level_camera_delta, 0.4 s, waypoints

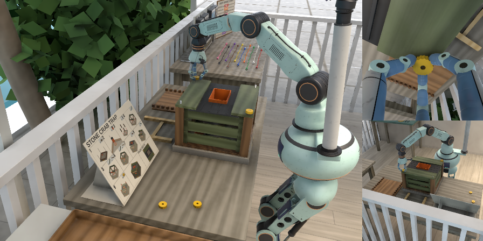R 103 675 1780, 1 100 0, -96 1 28, 26, tips 0 -21 146, 19 10 146, -19 11 146. Base. Camera 951, 1 47 88, 100 -3 0

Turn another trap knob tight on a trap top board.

R500498500501610500485t500514494i482492490m516491491 B500500500
